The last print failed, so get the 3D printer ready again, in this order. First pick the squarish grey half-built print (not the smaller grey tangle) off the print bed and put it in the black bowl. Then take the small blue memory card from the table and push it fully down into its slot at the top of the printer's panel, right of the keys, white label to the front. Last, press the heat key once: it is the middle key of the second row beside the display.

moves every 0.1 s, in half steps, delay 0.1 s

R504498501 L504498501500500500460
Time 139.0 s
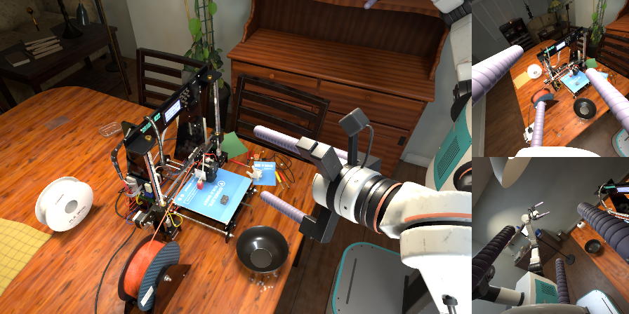C545 R584565479442507419419498558116e707606545 L518589339440529575579508560116e610648264

L503502503500500500460
L502510510498500500460
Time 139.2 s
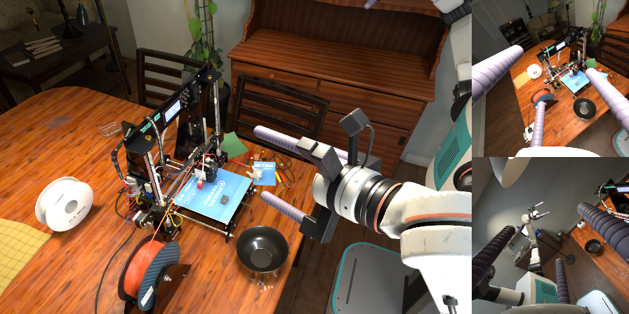C545 R585564479442507419419498558116e707606545 L518589339440529575579508560116e610648264

L500524518496498501460
L499540529494496499468
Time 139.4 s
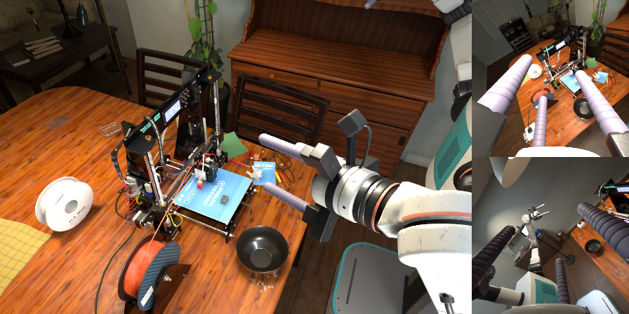C545 R585564479442507419419498558116e707606545 L518591340440530574579508560070e610648264

L498556542492494500500
L496570552492494500500
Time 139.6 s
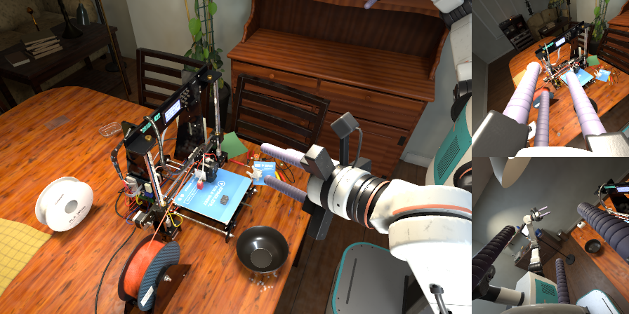C545 R585564479442507419419498558116e707606545 L517597344439532572578510562051e611649264

L496578559490494500500
L496584559490494500500
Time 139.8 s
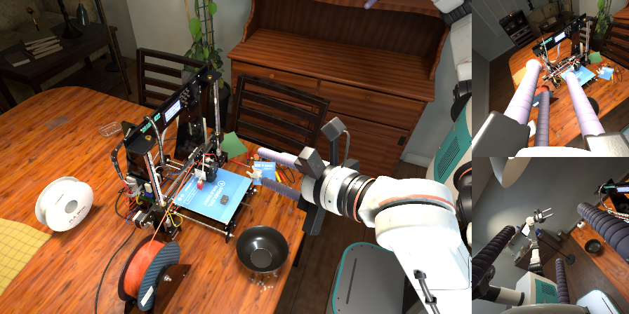C545 R585564479442507419419498558116e707606545 L516605350437534570577512563051e613651264

L496584559490494500500
L494584561489494498500
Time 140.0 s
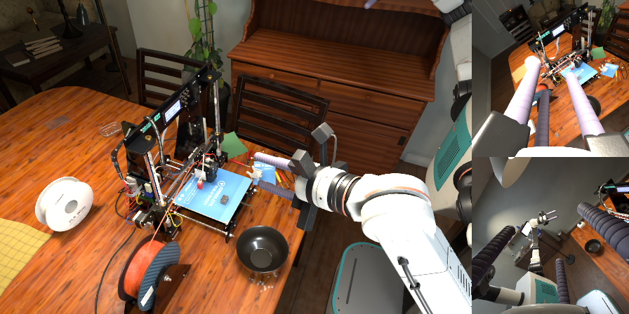C545 R585564479442507419419498558116e707606545 L515615356435537567575514565051e614652263

L494584561487492499500
L496584561488492501500
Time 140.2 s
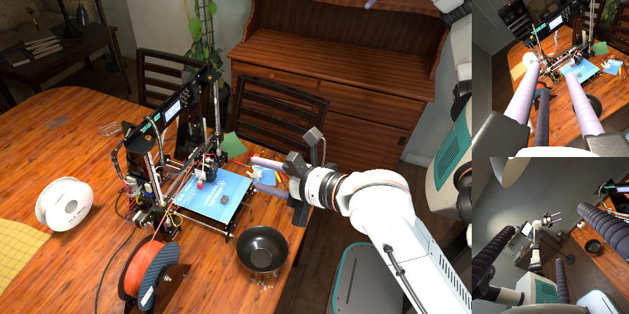C545 R585564479442507419419498558116e707606545 L514624363434540563573517566051e614652263

L496584561490494500500
L496584559490494500500
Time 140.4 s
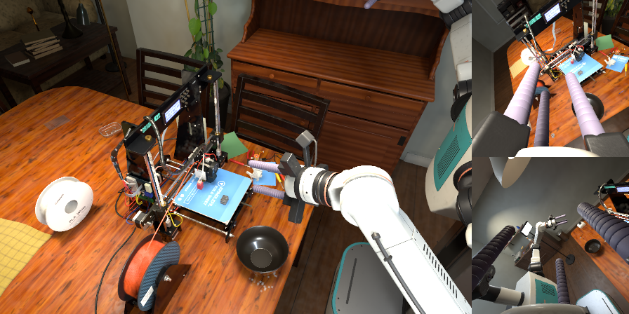C545 R585564479442507419419498558116e707606545 L514634370432543560572520567051e612651264

L494584559488492501500
L494584559488492501500
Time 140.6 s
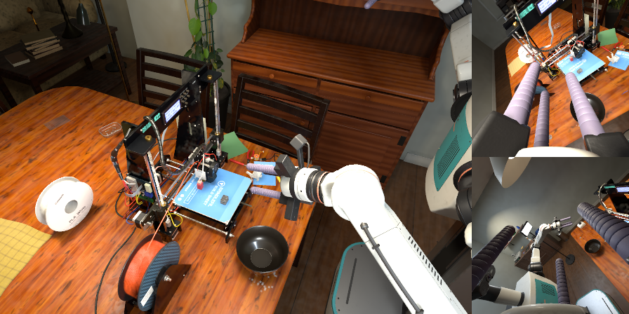C545 R585564479442507419419498558116e707606545 L513644377431545556570523568051e610649264

L496584559489494498500
L496582559489494498500
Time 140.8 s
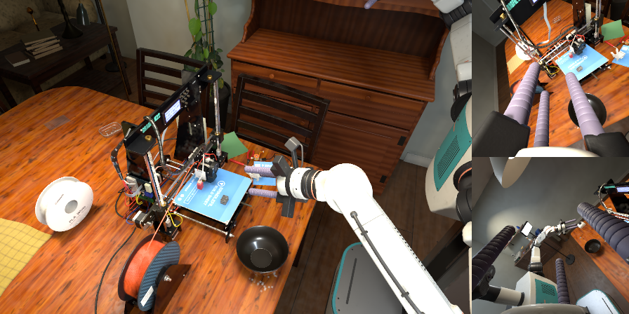C545 R585564479442507419419498558116e707606545 L512653383429548552568526569051e605645266

L496582559490492500500
L494584559490492500500
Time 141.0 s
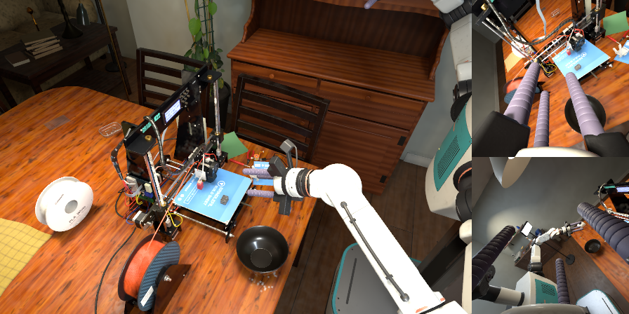C545 R585564479442507419419498558116e707606545 L511662390428550548567528569051e599641269

L494584559488492501500
L494582559488492501500e414474570
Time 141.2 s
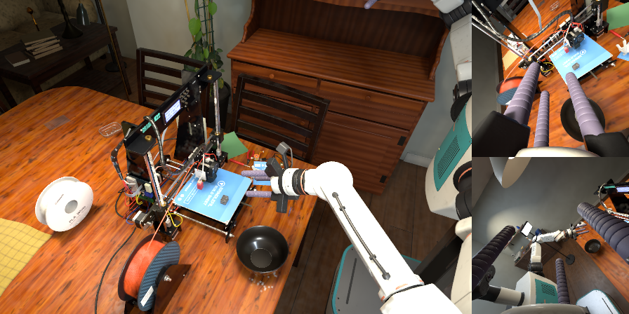C545 R585564479442507419419498558116e707606545 L510672397427552544565531570051e591637274

L494582559490494500500
L493584557492494500500
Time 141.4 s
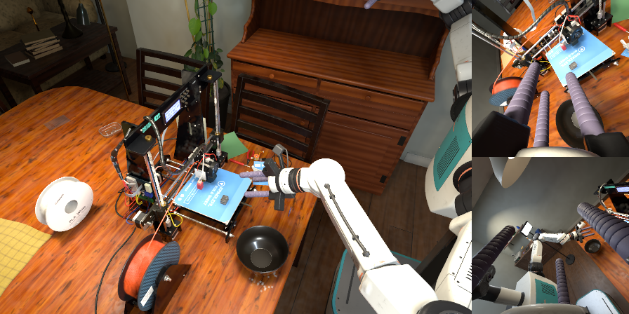C545 R585565479442507419419498558116e707606545 L509682404426554540563534570051e581633281

R503498497 L493584555492494500500
L490584554490494500500
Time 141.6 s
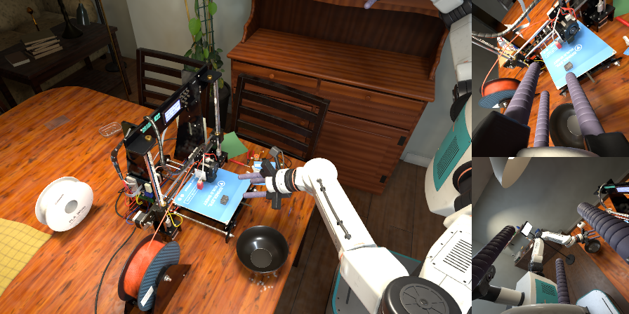C545 R585564479442507419419498558116e707606545 L508691410425555537561536570051e573632290

L487580546490494500500
L482572537492496500500
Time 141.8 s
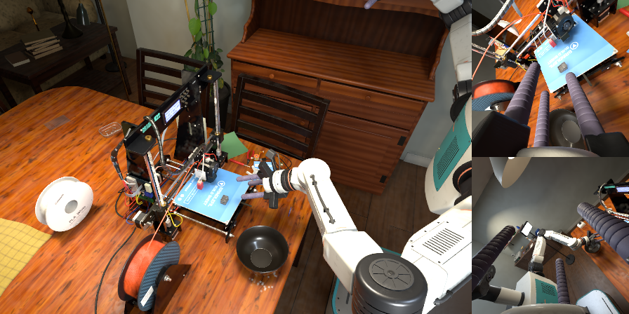C545 R585565479442507419419498558116e707606545 L507701416424557533560539570051e565632300

L479562524496498499500
L478548511
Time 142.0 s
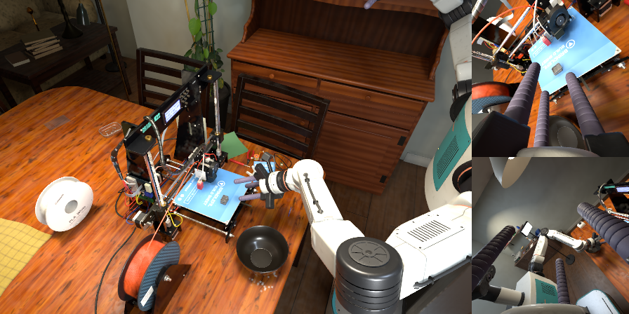C545 R585565480442507419419499558116e707606545 L504709420424558530559541570051e560633309

L483534504
L486522503
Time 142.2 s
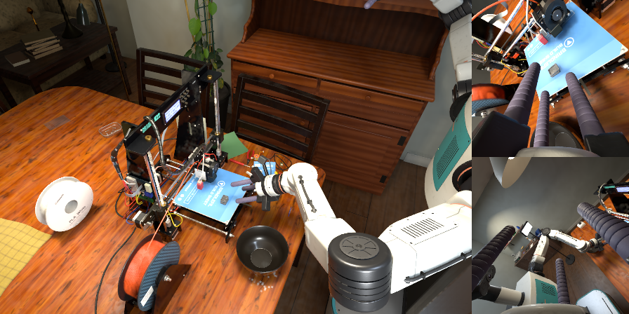C545 R585565479442507419419498558116e708606545 L502714421424558530559541570051e558636312

L490514502
L492508502
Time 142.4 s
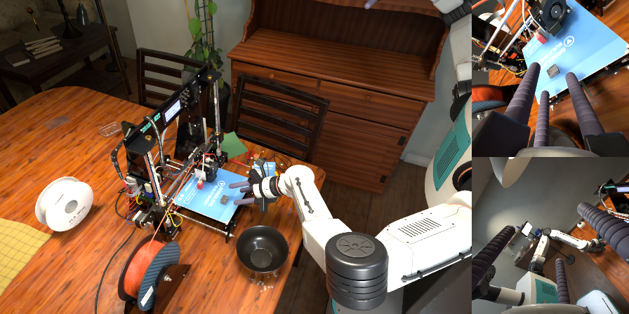C545 R585564479442507419419498558116e708606545 L500716422424558530559541570051e557637314

hold
hold
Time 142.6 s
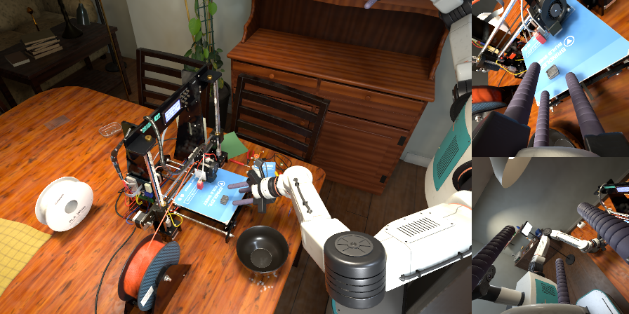C545 R585565479442507419419498558116e708606545 L499717422424558530559541570051e557638315

hold
hold
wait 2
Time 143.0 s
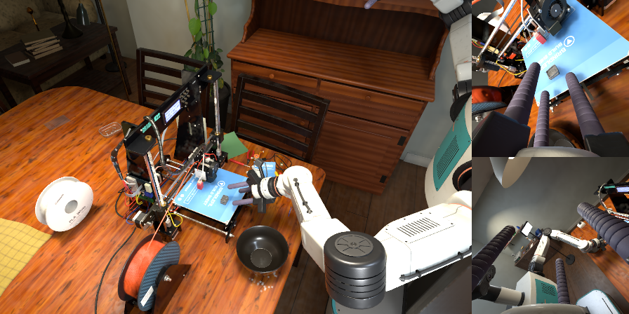C545 R585565479442507419419498558116e708606545 L499717422424558530559541570051e557638315

L501496498
hold
hold
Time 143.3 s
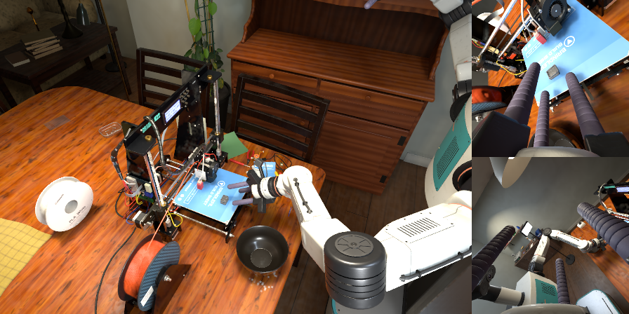C545 R585565479442507419419498558116e708606545 L499717422424558530559541570051e557637314

hold
L496502499
L488504501500502500500
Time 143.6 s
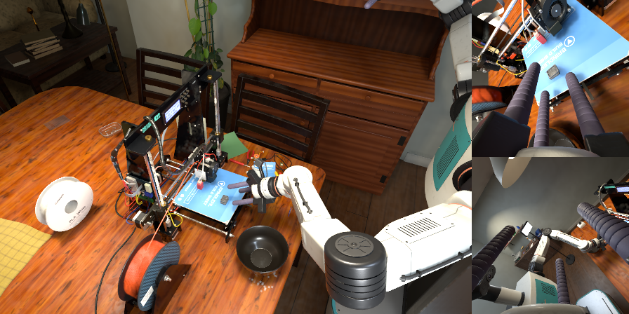C545 R585565479442507419419498558116e708606545 L499717422424558530559541570051e557637314

L474508504500504500500e497512505
L465512507500506500500e496514509
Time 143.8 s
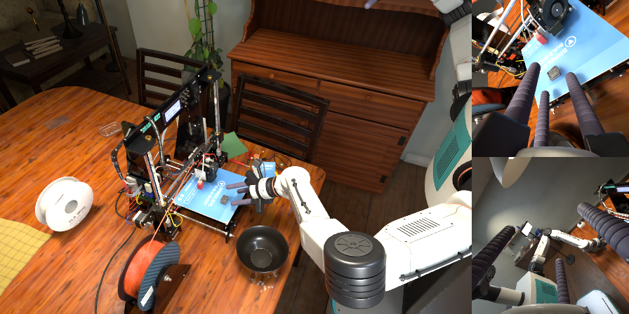C545 R585565479442507419419498558116e708606545 L497718422424558531559541569051e557638315

L465516507e495514512
L470516505500504502500
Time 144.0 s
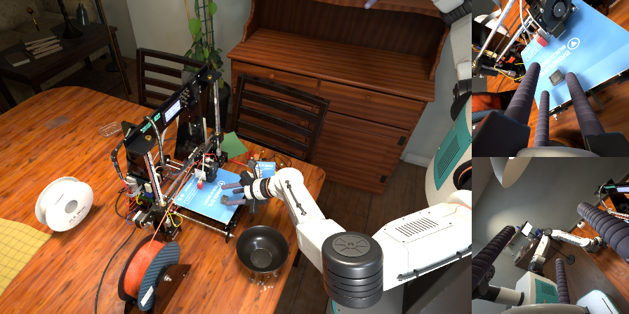C545 R585565479442507419419498558116e708606545 L493720423425558532561541568051e557639315

L479512505500504502500
L486512503
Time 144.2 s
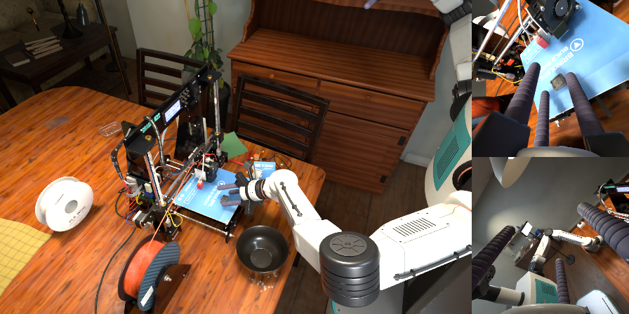C545 R585565479442507419419499558116e708606545 L490721424425558533561542567051e556641316

L490510502
L492512502
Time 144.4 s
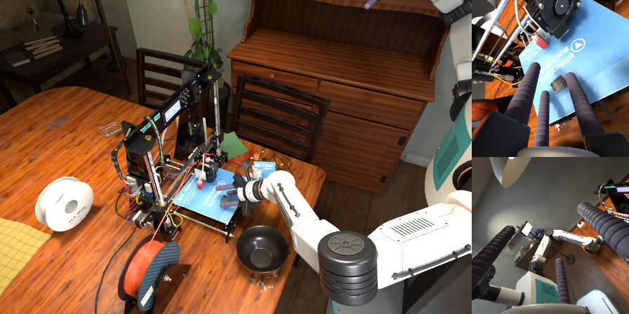C545 R585565479442507419419498558116e708606545 L488723425425558533562541567051e556642317

L496512501
L500510500
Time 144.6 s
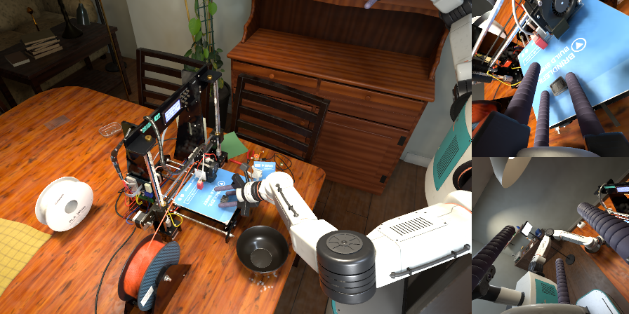C545 R585565479442507419419498558116e708606545 L487724425425558534562541567051e556642318

L501506498
hold
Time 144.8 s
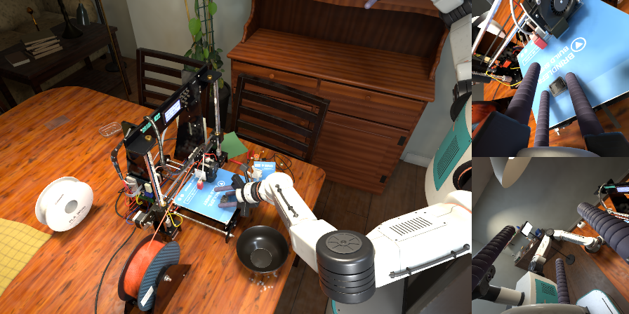C545 R585564479442507419419498558116e708606545 L487725425425557534562541567051e555643319

hold
L503506497500500498472
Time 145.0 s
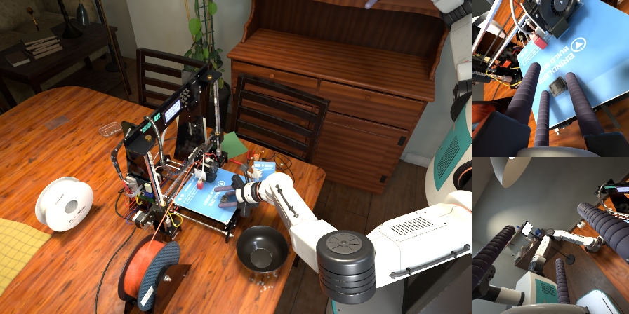C545 R585564479442507419419498558116e708606545 L487725425425557534562541567051e555643319

hold
hold
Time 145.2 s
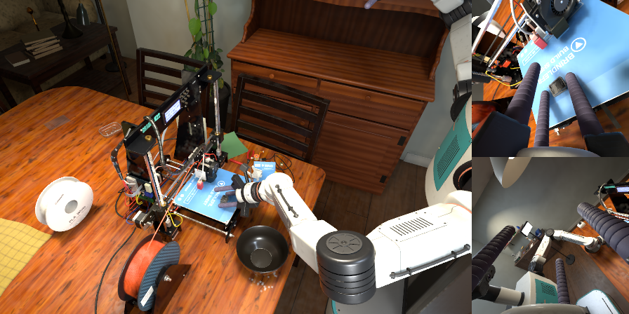C545 R585565479442507419419498558116e708606545 L487725425425557534562541567051e555643319

hold
L501500498
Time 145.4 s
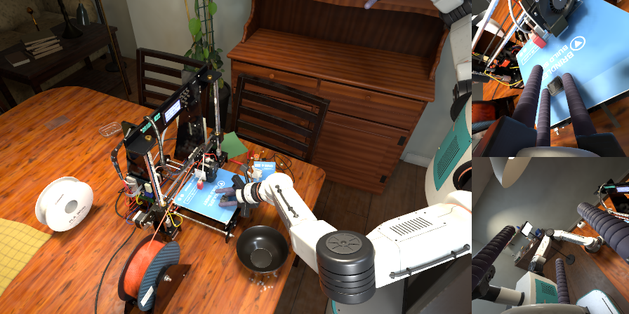C545 R585565479442507419419498558116e708606545 L487725425426558534562541567039e555643319

R501498498
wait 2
L505492495
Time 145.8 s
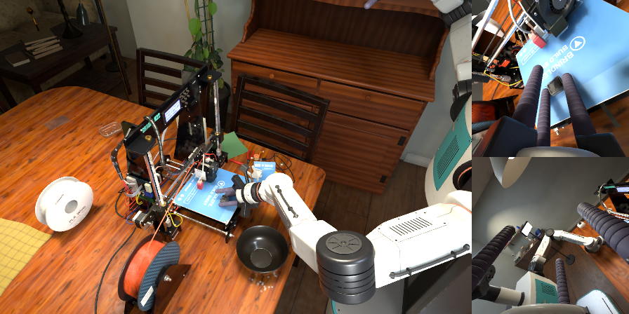C545 R585565479442507419419498558116e708606545 L487725425426558534562541567039e555643319

L508482490
L512466481
